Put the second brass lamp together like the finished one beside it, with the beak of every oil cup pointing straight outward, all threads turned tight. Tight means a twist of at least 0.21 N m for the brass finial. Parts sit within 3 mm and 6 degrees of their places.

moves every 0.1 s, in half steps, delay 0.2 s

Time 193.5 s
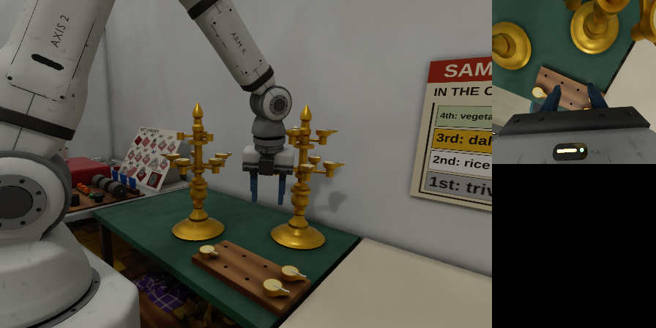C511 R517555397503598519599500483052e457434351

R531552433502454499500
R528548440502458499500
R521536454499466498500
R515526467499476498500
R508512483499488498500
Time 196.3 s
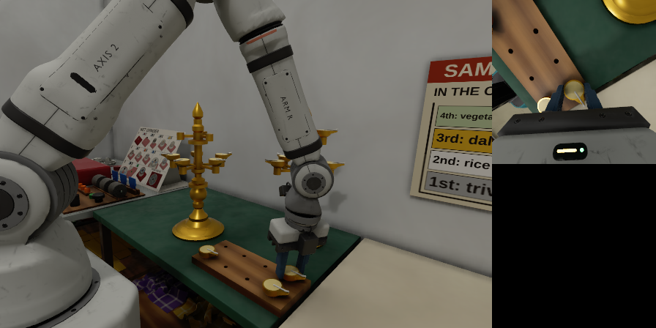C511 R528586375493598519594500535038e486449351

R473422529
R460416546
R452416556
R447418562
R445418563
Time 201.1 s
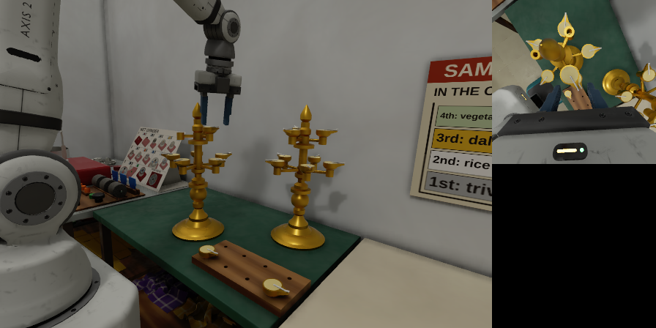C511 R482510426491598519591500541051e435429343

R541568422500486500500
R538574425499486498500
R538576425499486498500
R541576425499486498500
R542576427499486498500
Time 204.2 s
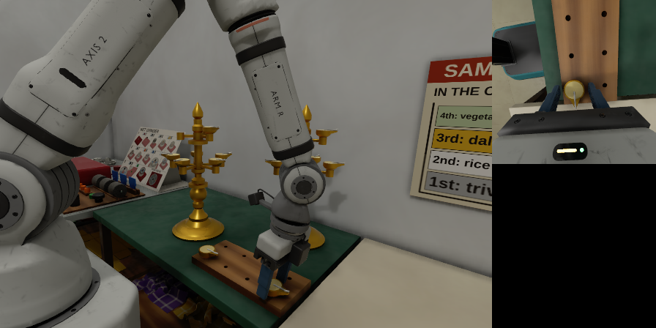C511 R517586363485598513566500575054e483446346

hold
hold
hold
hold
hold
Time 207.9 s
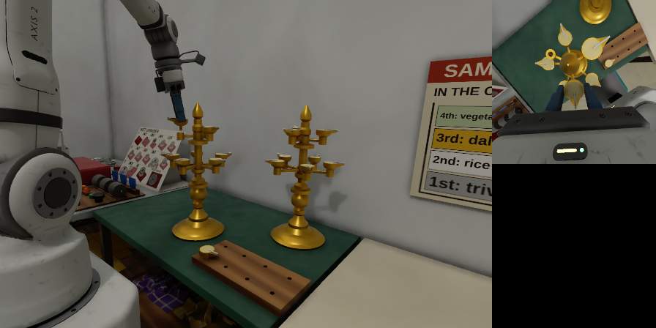C511 R457509437519598507533500405039e429429344

hold
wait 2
R502504499
R502508499
R500510500
R500510500
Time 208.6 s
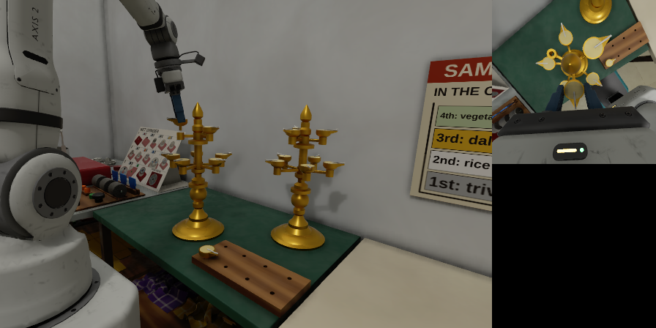C511 R457510437519598507533500406039e429429345

R500510500
R500510500
R500512500
R499510498
R499506498
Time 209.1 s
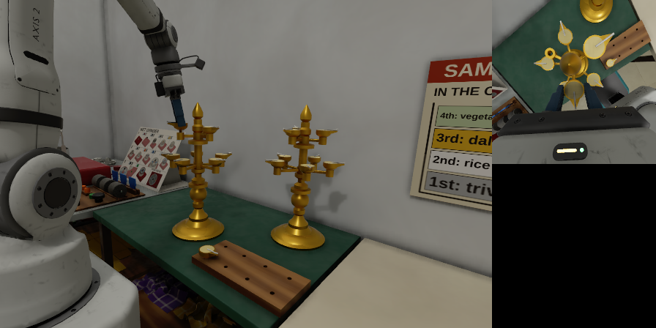C511 R457512437519598507533500406039e429429345

R500502500500500500513
hold
hold
hold
hold
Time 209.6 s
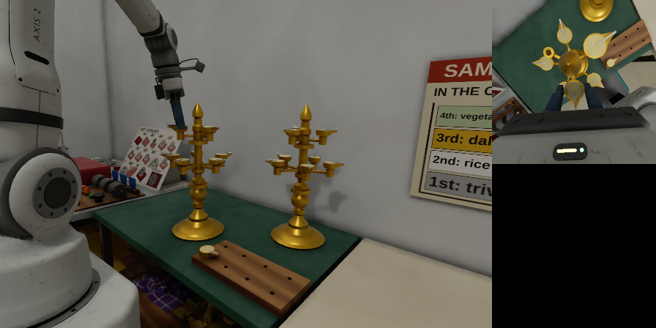C511 R456514437519598507533500406045e429429346

hold
R500484496500496500500
R500468488500490500500
R506464475500478500500
R514472465500466500500
R522484460500454500500
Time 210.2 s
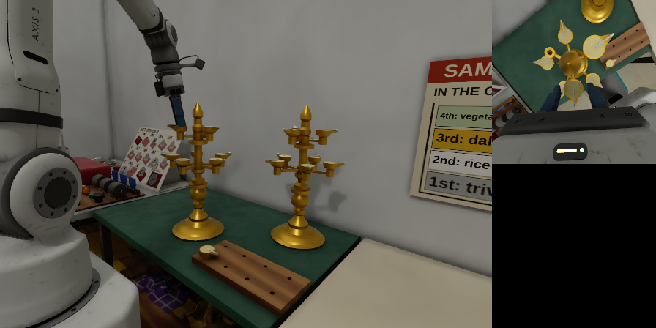C511 R456511436519598507536500407052e429429344

R526496455502448499500
R526510455500444500500
R526522458500442500500
R527532464500442500500
R525540465500444500500
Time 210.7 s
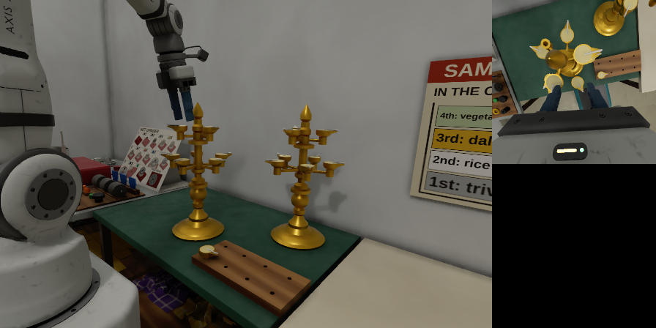C511 R462508425515598515570500428052e427428331

R522544467500446500500
R520550471499446498500
R519552474499446498500
R517556475500446500500
R516558473500444500500
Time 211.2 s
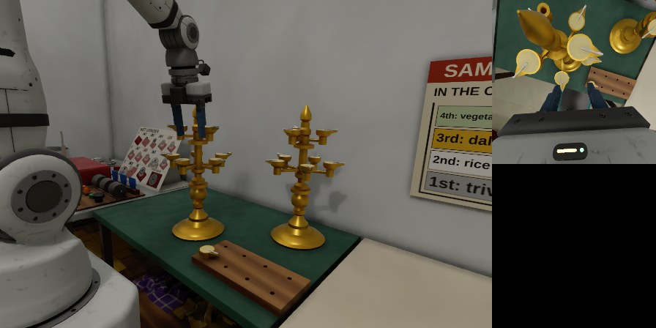C511 R468518417506598520596500471052e425428328

R516560473499444498500
R515562474499444498500
R513564475498444501500
R515564474498442501500
R515566474499440498500
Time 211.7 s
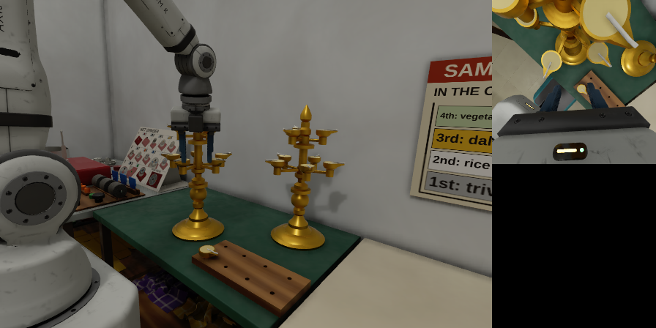C511 R472534410496598520598500520052e429428334

R514568473501438497500
R513572471500436500500
R515574472500434500500
R515576472500434500500
R514572470500438500500
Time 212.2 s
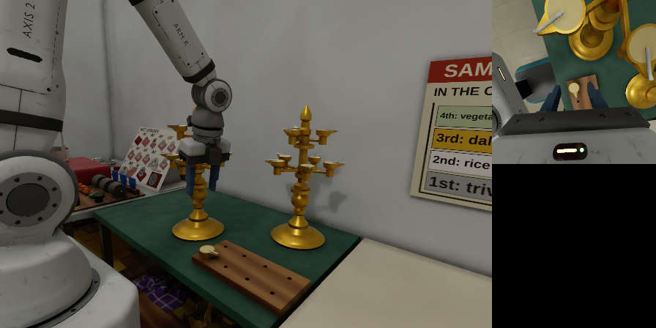C511 R476552403486598515573500568052e439430346

R514564473502444499500
R511550479502454499500
R508536486499468498500
R505518492499484498500
hold
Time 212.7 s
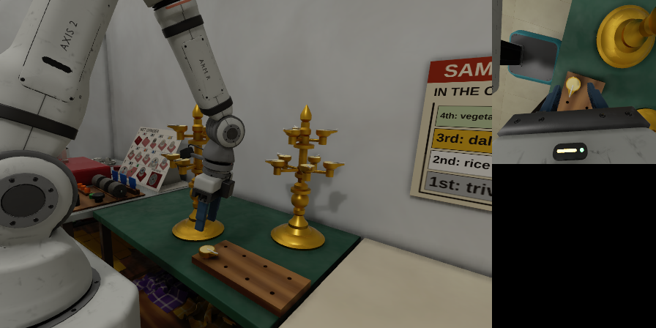C511 R480569396481598506530500595052e453435357

hold
R500500500500500500500
R500500500
R500502500
R500518500
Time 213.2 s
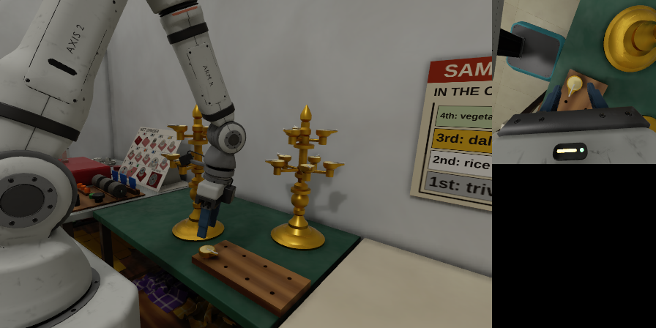C511 R480572395481598504523500597052e455436359

R498536501500498500500
R500550500
R500554500
R499546498
R500532500
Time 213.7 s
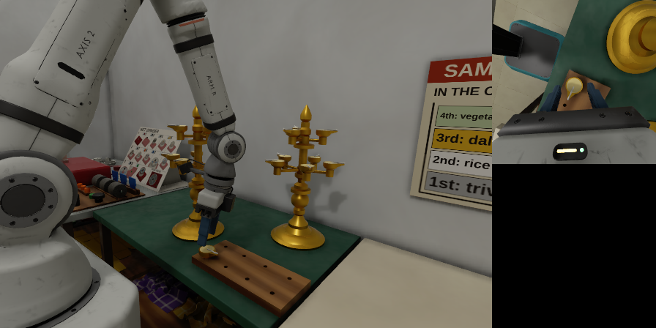C511 R480578396481598504522500598052e460439364

R499516498
hold
hold
R500498500500500500475
hold
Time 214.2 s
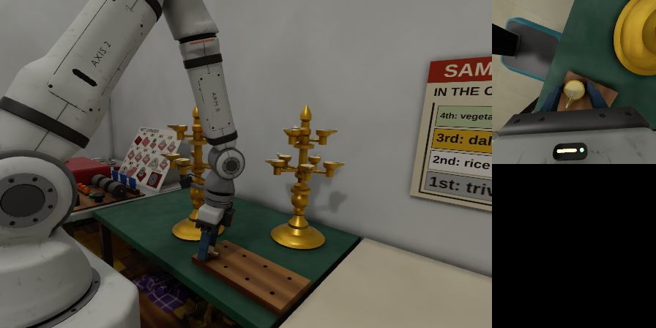C511 R480586395481598504522500598052e465443368

hold
hold
hold
hold
hold
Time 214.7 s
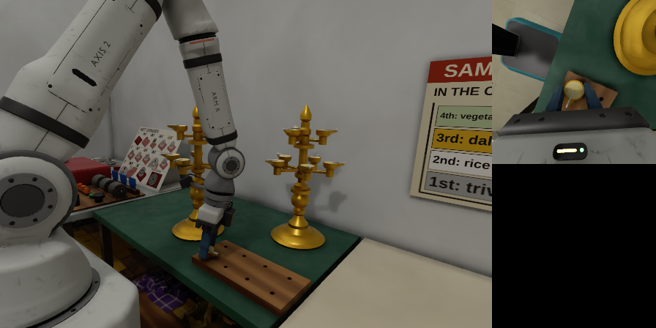C511 R480586396481598504522500598038e465443368

hold
R500480500500502500500
R502456503500506500500
R511432510500526500500
R523418518500552500500
R535412525501572502500
R541414528501582502500
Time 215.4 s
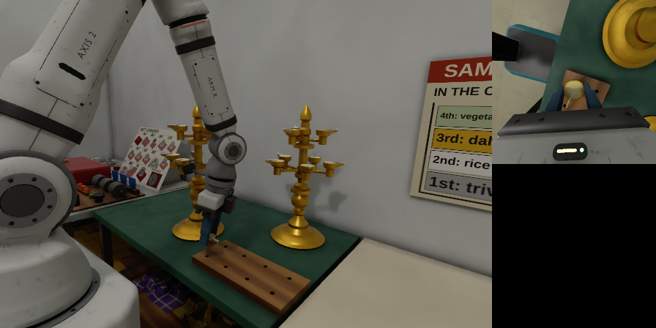C511 R482576397482598507534500594038e460439363

R542418530501584502500
R541422528500584500500
R539428528500582500500
R536432527501578502500
R534436528501572502500
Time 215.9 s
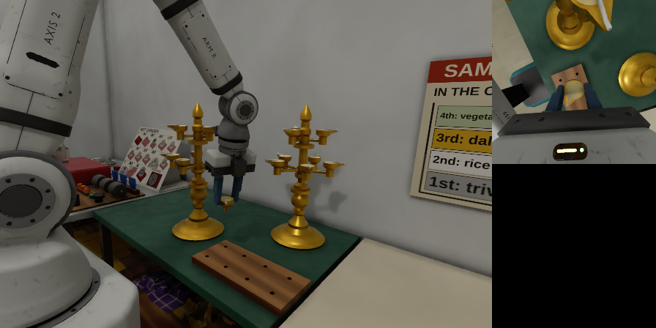C511 R492554404491598518588500547038e448432351

R530440529500570500500
R522446528500568500500
R518450529500566500500
R512454530500562500500
R508456532502560499500
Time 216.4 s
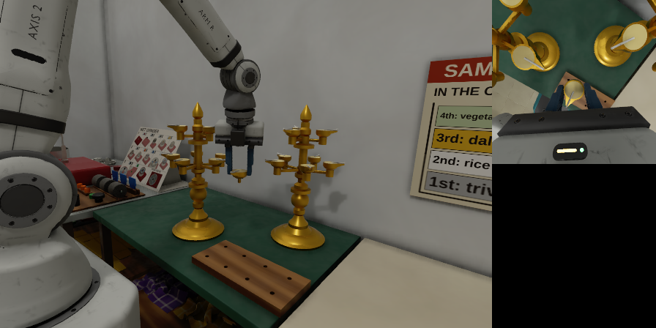C511 R499538411503598521599500485038e442430346

R504458533500560500500
R501462535500560500500
R498464539500560500500
R495464541500560500500
R490464541500562500500
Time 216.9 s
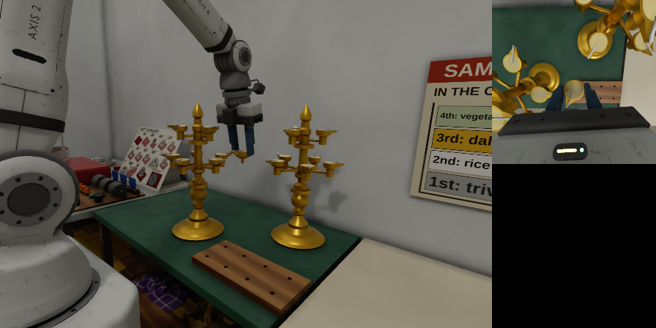C511 R501527420514598516577500436038e439430346

R486466546500564500500
R482468551500566500500
R480468555500566500500
R477468557500570500500
R472468560500572500500
